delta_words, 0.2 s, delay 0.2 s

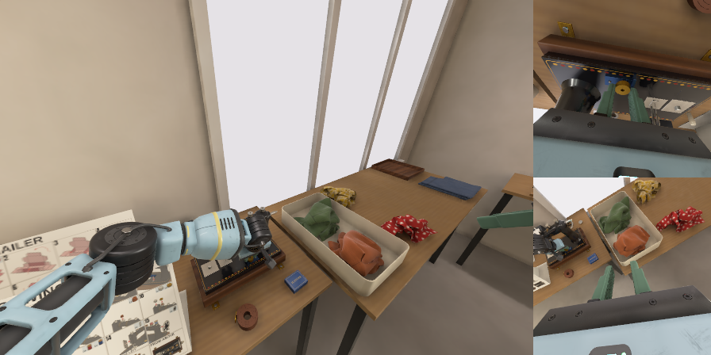R 415 214 251, -16 73 66, 97 1 23, 30. L -63 572 469, -18 93 33, -88 0 -47, 25. Base. Camera 1463, 0 45 89, 100 0 0

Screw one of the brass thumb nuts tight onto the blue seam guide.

R right 0 tipaway 0 L right 1 up 1 away 2 cw 40 open 15 B500500500
